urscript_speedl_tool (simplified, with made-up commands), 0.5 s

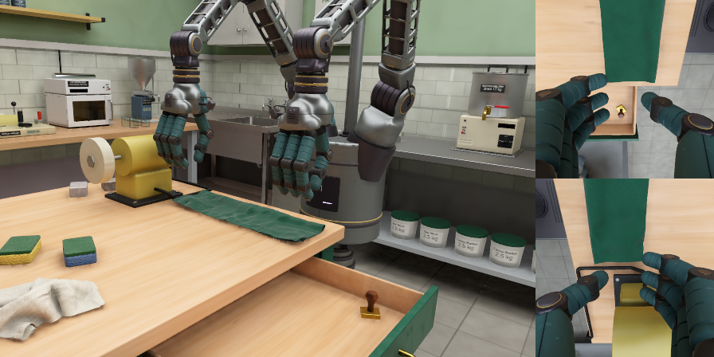R -251 271 1355, 1 100 0, -63 1 -78, 60, tips 0 -45 232, 37 43 235, 0 43 235, -37 42 234. L 110 275 1069, 1 100 0, 63 -1 78, 60, tips 0 45 232, 37 -42 235, 0 -43 235, -37 -43 235. Camera 1308, 1 24 97, 100 -4 0

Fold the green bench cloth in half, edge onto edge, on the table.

right: speedl(in_tool([0.007, 0.030, 0.007, 0.00, 0.00, 0.13]), a=5)
right: rq_move(175)
right: set_thumb([0.000, -0.005, 0.000])
right: set_index([0.000, 0.005, 0.000])
right: set_middle([0.000, 0.004, 0.000])
right: set_ring([0.000, 0.007, 0.000])
left: speedl(in_tool([-0.006, -0.028, 0.008, -0.01, 0.00, -0.19]), a=5)
left: rq_move(175)
left: set_thumb([0.000, 0.004, 0.000])
left: set_index([0.000, -0.005, 0.000])
left: set_middle([0.000, -0.004, 0.000])
left: set_ring([0.000, -0.005, 0.000])
